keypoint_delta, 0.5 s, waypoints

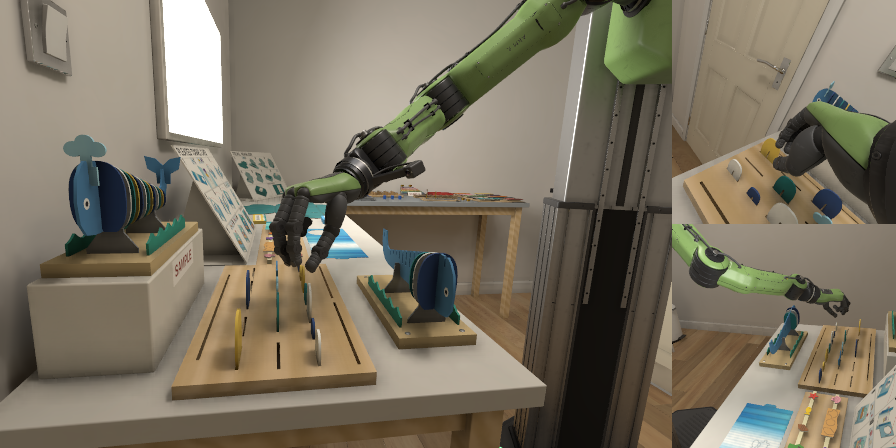R -39 129 451, -20 90 -38, -76 -38 -52, 14, tips 15 32 125, 24 61 125, 6 61 125, -10 40 66. Base. Camera 250, 1 18 98, 100 -3 0

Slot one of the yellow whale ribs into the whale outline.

R424510419525509531502522554t500500500i500500500m499501500r500500500 B500500500
